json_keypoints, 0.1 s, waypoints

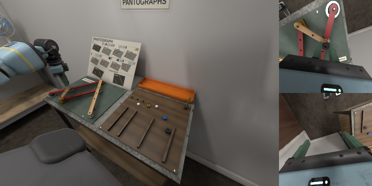R 384 -198 228, 0 0 -100, 0 100 0, 110. L 391 716 68, 0 -1 -100, 49 87 0, 22. Base. Head 34 39. Camera 210 48 414, 64 44 -63, 56 -83 0
{"right": {"points": [383.8, -197.6, 348.2, 383.8, -262.6, 228.2, 383.9, -132.6, 228.2]}, "left": {"points": [390.7, 716.8, 187.7, 401.5, 734.3, 67.6, 381.0, 697.9, 67.7]}, "base": [0.0, 0.0, 0.000], "head": [0.600, 0.681]}

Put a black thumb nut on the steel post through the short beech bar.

{"right": {"points": [384.0, -197.7, 348.1, 384.0, -262.7, 228.1, 384.1, -132.7, 228.1]}, "left": {"points": [390.8, 716.8, 181.0, 396.5, 724.8, 61.0, 386.4, 707.2, 61.1]}, "base": [0.0, 0.2, -0.001], "head": [0.594, 0.682]}
